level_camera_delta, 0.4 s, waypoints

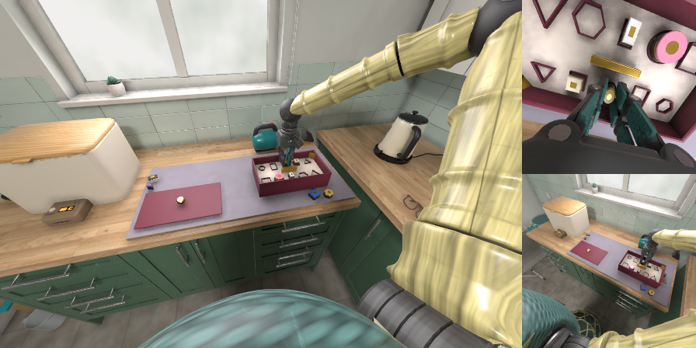R 111 496 641, 0 100 0, -97 0 -23, 16. Base. Head -20 42. Camera 582, 0 67 74, 100 0 0

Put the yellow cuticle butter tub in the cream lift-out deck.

R500504500500500500494 B500500500
